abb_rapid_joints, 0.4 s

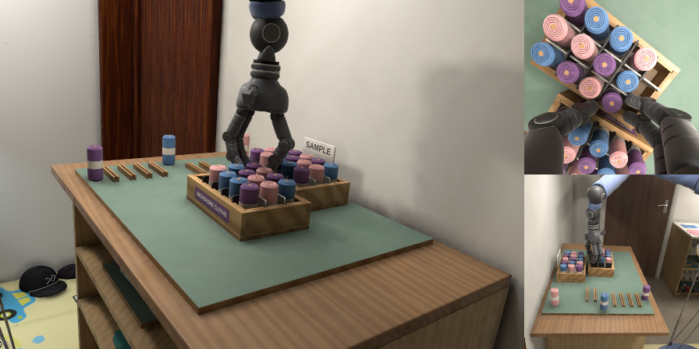R joints 105 20 -120 101 -65 10 32, 737 -48 101, -3 -4 -100, -74 67 0, 43, tips 0 -34 176, 15 33 178, -15 30 178. Torso joints 716. Base. Camera 479 -918 339, 29 92 -28, 96 -28 8
MoveAbsJ [104.7,19.5,-120.0,101.5,-65.4,9.9,32.3], vmax, fine, tool0;
g_MoveTo 42.9;
Set_thumb [0.0,-33.9,176.4];
Set_index [15.2,32.8,178.2];
Set_middle [-15.2,30.1,178.0];
Set_torso [716.4];
Set_base [0.0,0.0,0.0];

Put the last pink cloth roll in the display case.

MoveAbsJ [105.7,19.7,-119.2,101.9,-66.3,10.8,32.5], vmax, fine, tool0;
Set_thumb [0.0,-33.3,176.7];
Set_index [15.2,32.1,177.7];
Set_middle [-15.2,31.7,178.3];
